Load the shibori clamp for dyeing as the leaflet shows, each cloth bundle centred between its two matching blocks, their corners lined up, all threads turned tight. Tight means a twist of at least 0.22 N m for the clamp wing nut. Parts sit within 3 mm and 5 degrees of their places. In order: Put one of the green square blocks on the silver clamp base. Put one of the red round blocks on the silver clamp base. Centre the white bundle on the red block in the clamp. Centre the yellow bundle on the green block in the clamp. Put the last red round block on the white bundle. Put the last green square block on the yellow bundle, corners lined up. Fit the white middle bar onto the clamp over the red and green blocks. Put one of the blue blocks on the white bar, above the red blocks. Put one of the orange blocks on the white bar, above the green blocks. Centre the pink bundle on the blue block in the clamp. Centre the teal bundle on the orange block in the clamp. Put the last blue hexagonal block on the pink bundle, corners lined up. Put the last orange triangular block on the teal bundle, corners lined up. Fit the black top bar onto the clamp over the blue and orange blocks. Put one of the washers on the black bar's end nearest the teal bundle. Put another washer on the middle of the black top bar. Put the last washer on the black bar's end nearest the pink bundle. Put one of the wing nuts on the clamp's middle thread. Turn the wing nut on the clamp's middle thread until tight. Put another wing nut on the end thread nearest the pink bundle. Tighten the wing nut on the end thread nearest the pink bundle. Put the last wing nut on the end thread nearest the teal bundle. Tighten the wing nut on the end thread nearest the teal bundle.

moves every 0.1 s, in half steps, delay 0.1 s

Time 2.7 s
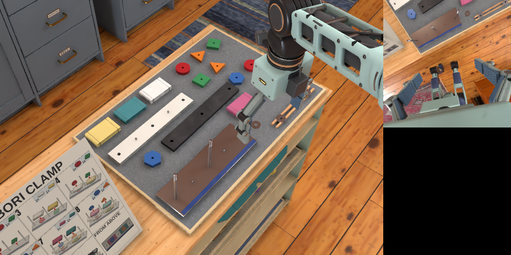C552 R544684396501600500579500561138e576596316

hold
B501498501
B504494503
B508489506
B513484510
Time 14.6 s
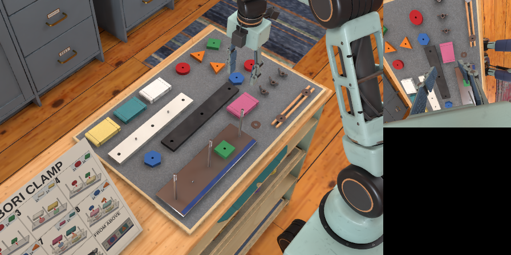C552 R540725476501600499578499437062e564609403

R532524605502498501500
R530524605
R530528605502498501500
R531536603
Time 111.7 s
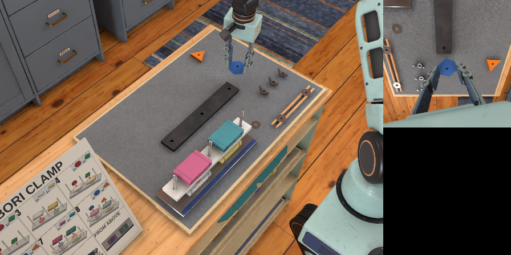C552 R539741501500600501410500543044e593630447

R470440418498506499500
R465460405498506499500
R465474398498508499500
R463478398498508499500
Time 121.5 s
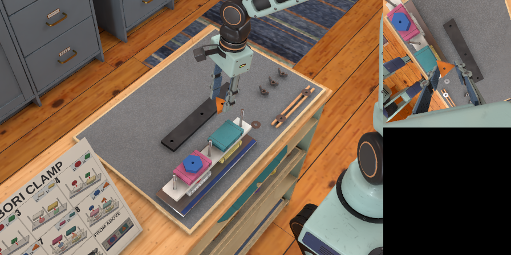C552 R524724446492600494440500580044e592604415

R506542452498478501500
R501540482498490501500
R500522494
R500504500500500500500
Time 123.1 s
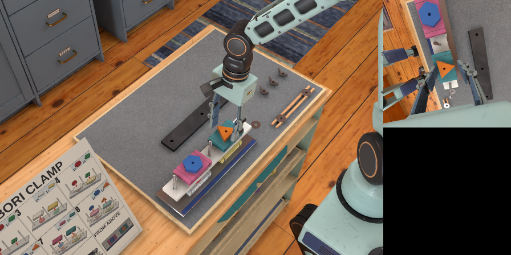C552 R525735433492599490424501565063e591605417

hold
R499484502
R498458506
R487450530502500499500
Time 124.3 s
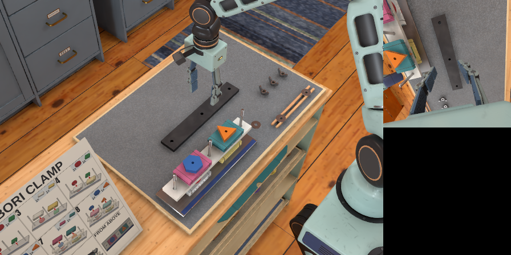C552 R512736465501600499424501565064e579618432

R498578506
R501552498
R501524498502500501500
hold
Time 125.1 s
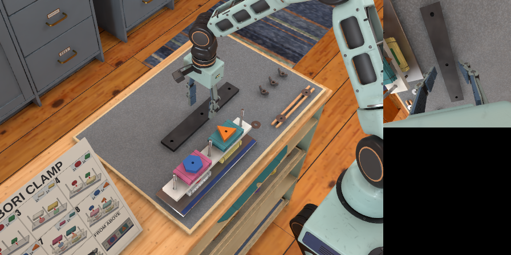C552 R511751466500600500424500565064e574626438

R500534500
R498530499
R498518499
R500506500
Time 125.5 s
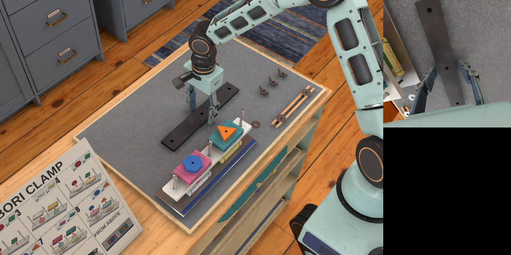C552 R511758466500600500424500565064e572629440

hold
hold
R500500500500500500460
R500500500500500500460
R500500500500500500460
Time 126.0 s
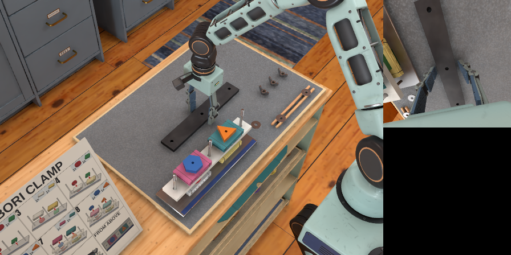C552 R511758466500600500424500565063e572630440

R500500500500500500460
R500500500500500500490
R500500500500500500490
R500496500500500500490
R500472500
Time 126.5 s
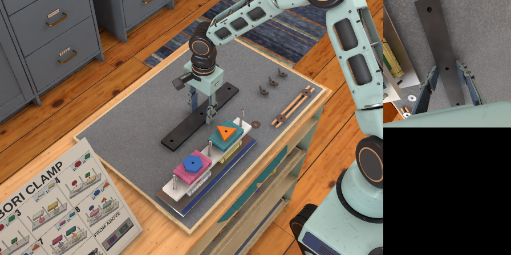C552 R511758466500600500424500565049e572629440

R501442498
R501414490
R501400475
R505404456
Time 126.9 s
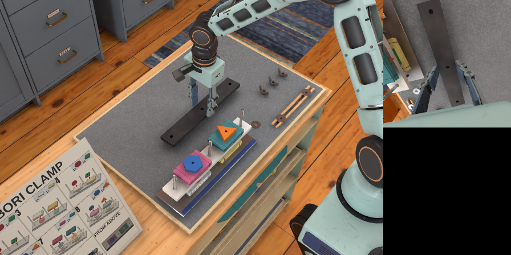C552 R511747465500600500424500565050e575623436

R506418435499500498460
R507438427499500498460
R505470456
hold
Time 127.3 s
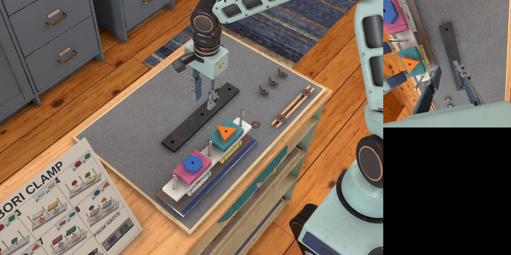C552 R512729453500600501424500565033e581611424

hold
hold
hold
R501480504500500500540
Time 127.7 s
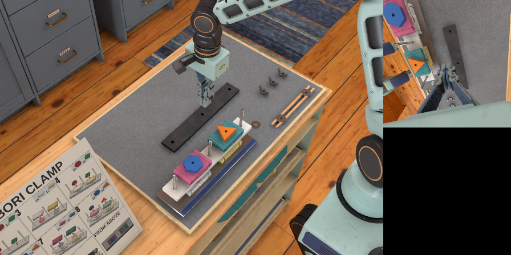C552 R513728452501600500424500565000e581611423

R499468510500500500540
R498510529500500500540
R495570546500500500540
R495602553500498500540
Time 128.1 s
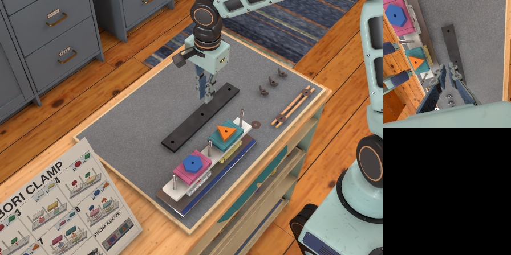C552 R512726454501600500424500565017e581611424

R497598547500498500533
R499582533
R498564520
R500536508
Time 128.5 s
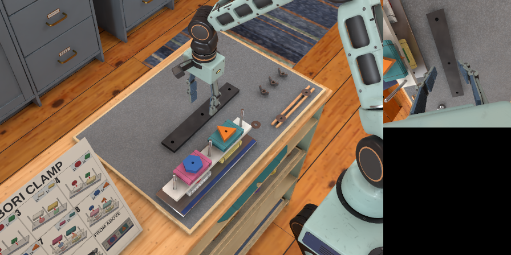C552 R512746464501600499423501564063e575623436

hold
R500500500
hold
R500504500
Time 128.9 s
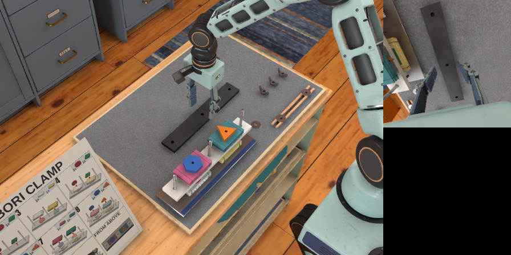C552 R512751465501600500423501564063e573625437

R500516500499500502500
R500528500
R499532502
R500530500
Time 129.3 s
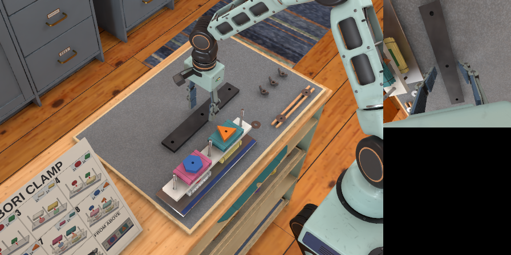C552 R512754465500600500423500564063e573627439

R500518500
R500506500
hold
hold
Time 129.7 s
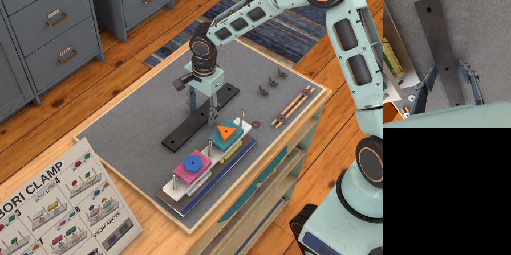C552 R512758465500600500423500564063e571629440

R500500500500500500460
R500500500500500500460
R500500500500500500460
R500500500500500500460
R500500500500500500490
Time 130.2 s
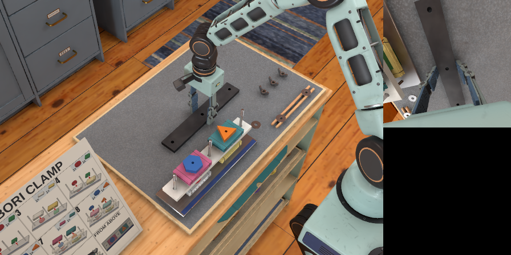C552 R512758465500600500423500564049e571629440

R500500500500500500490
R500484500500500500490
R500458500
R499428496
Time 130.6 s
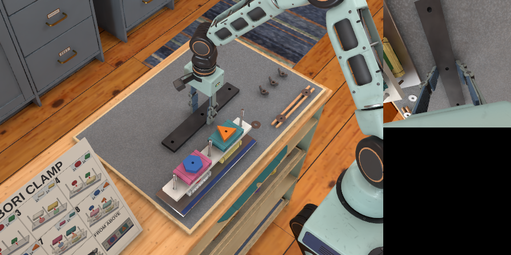C552 R512757465500600500423500564049e572628439

R503406484
R504400466
R505406445
R505422426
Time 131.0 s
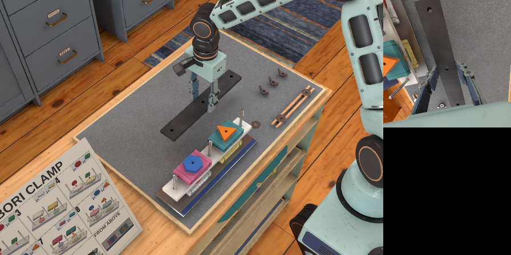C552 R512739462500600500423500564049e577618432

R507438412498502499500
R508448402
R509456398
R507462396
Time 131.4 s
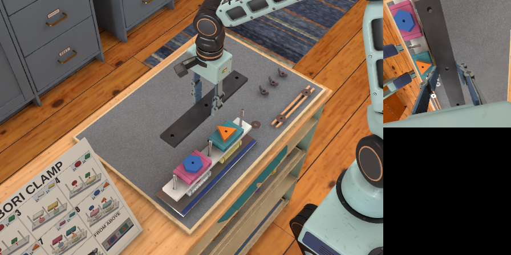C552 R513725444499600500424499565049e583607417

R508470394498502499500
R507490412
R504520443
R501530473
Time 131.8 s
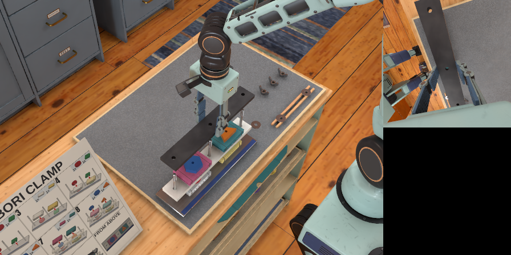C552 R515719423499600501425499566049e586600402

R500518492
R501502498500500500500
hold
hold
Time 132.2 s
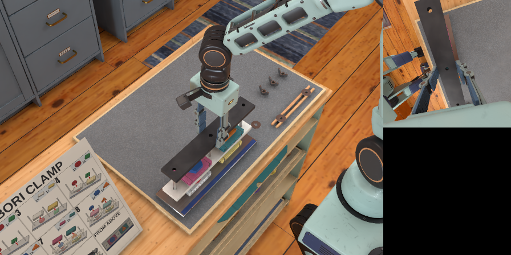C552 R515723419500600500425500566049e585600403

R500506500
R500514500e497506516
R500516500
R499514502
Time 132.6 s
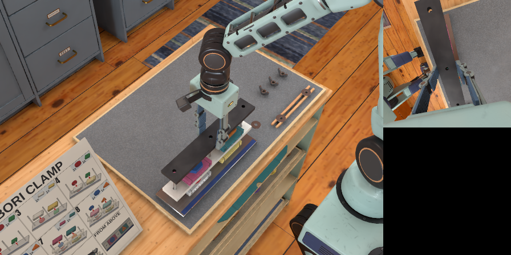C552 R515725419500600500425500566049e584601404

hold
hold
hold
R500514500
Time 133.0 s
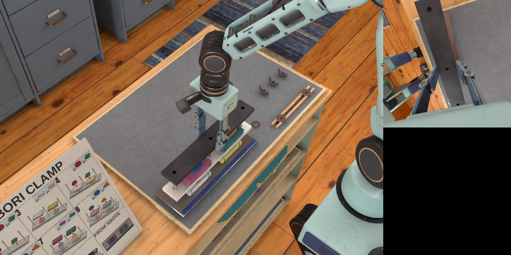C552 R515726419500600500425500566049e583602406

R500530500
R500532500
R500520500
R500510500
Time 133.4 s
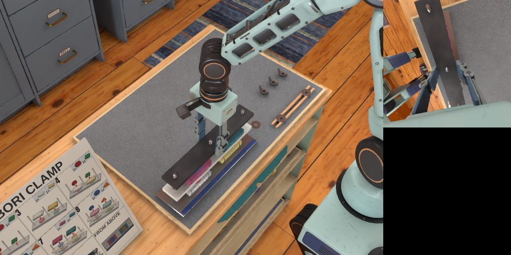C552 R515732419500600500425500566049e581603409

hold
hold
R500502500500500500510
R500502500500500500509
hold
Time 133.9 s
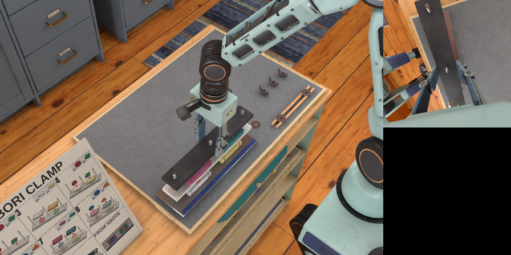C552 R515732419500600500425500566050e581604409

hold
R502486501
R502460501
R511446512495516496500
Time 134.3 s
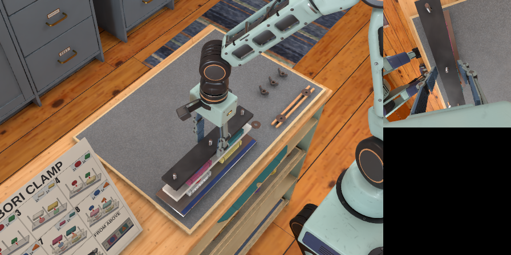C552 R515732419500600500425500566059e581603409

R530452534487544488500
R542466550481562480500
R546474555480568475500
R549480554483568472500
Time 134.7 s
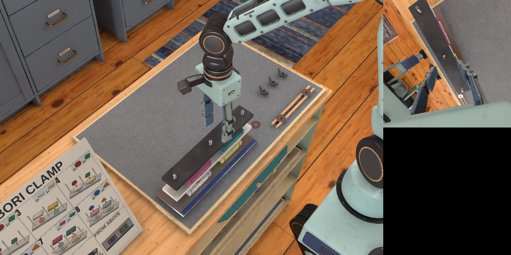C552 R521721425506599491445511583059e585602408

R549480554486568469500
R547480553489566466500
R547480553492564462500
R549482554493562458500
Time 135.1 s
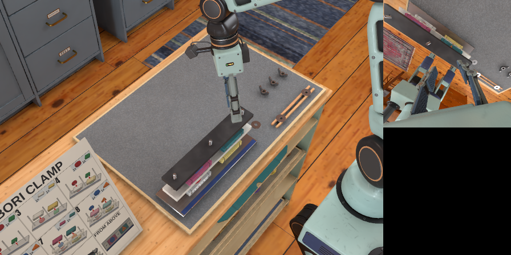C552 R531717437519595474497527596059e583606416

R549482554496562457500
R549480554498560456500
R548480551501558454500
R546490551501554452500
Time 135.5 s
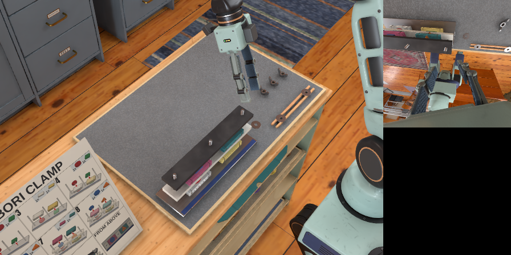C552 R542712449531585459549523584059e579613426

R542510548503548453500
R531542536502534465500
R514576517501514484500e484548541
R503596503501502496500e487544536
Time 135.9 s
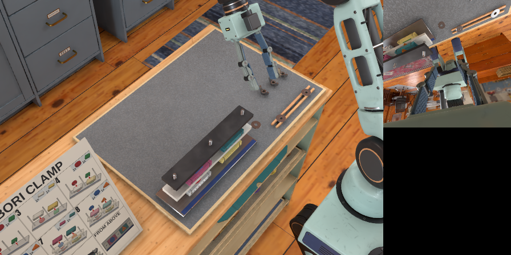C552 R550714458540575447579502561059e574623435

R501602498
R500604500
R500602500
R500592500
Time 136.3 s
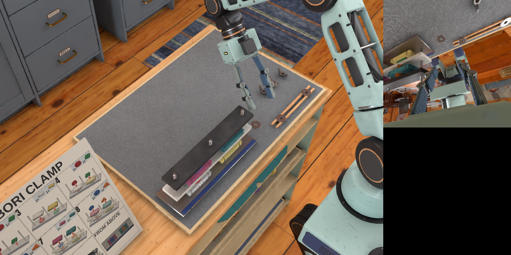C552 R551736459541574446580500561059e570634443

R500574500
R498552501
R498522501
hold
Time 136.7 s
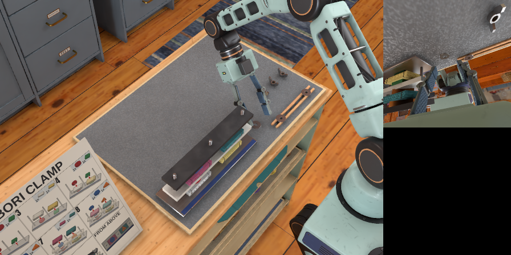C552 R551752459541574446580500561059e567643447

hold
hold
R501510498500500500478
R501520498
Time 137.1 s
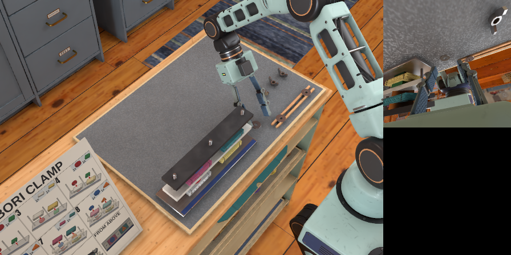C552 R551753459541574447579500561059e567643447

R501526498
R500522500
R500514500
hold
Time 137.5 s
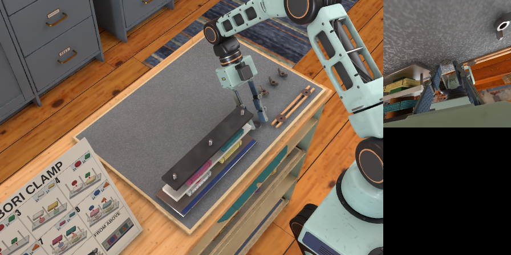C552 R551758458541574447579500561037e566645449

hold
R500504500500500500490
hold
hold
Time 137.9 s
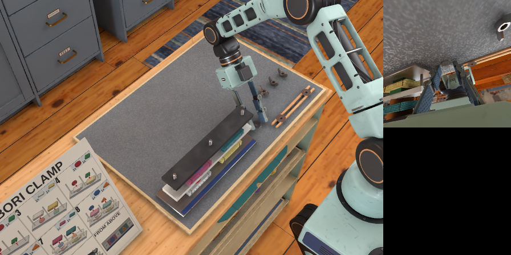C552 R551758458541574446579500561036e566646449

R502502501500500500497
hold
hold
R502502499508500507500
R503502497518500511500
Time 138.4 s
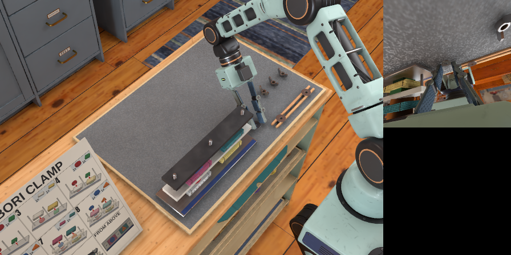C552 R551758458541574446579500561027e566646449

R506502495522500517500
R506504495524500519500
R506504495525500520500
R506504495526500518500
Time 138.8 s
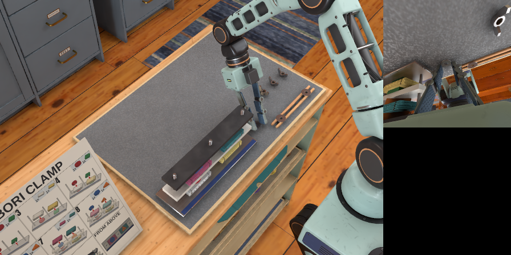C552 R552757457532585458579500561027e571633443

R505504497522500517500
R503500497517500513500
R502478501508500507500e523470479
R502448501
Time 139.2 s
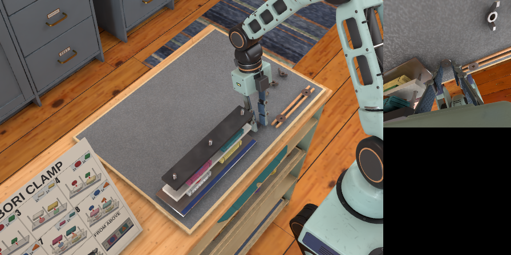C552 R552758456520595474579500561027e577622435

R500418500
R498400499
R496394499
R493392494498496499500
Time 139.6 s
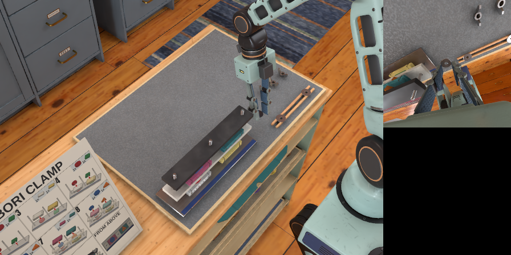C552 R552742457519595476579500561027e582613427

R481396480498490499500
R466412467501486498500
R446446449501478498500
R436482440498474499500
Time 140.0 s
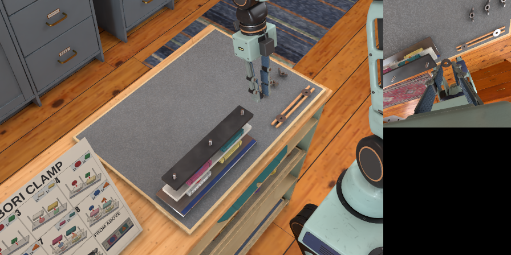C552 R548720453520595477576500566027e585605415

R455518456496480499500
R479540479
R495532494498498499500
R498512499
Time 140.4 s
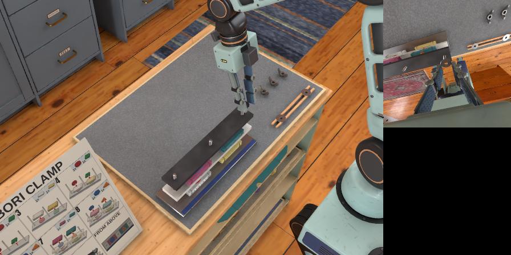C552 R539722444524595479566500575027e580606414

hold
hold
R499506502
R499512502
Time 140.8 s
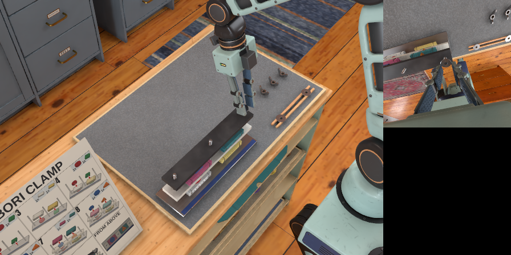C552 R539723444524595479566500575027e580606415

R499514502
R500512500
R500516500
R500518500
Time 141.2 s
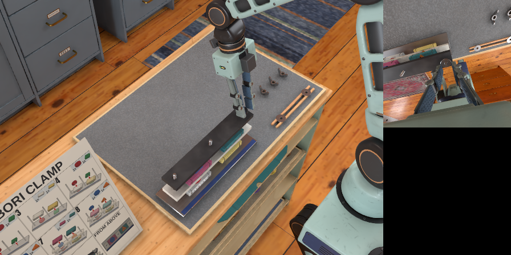C552 R539726444524595479566500575027e579607416

R500514500
hold
hold
hold
R500500500500500500512
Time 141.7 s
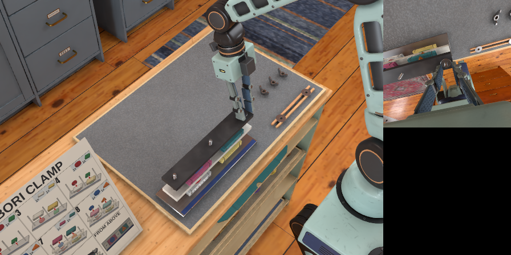C552 R539728444524595479566500575027e578608417

hold
hold
hold
R500484500
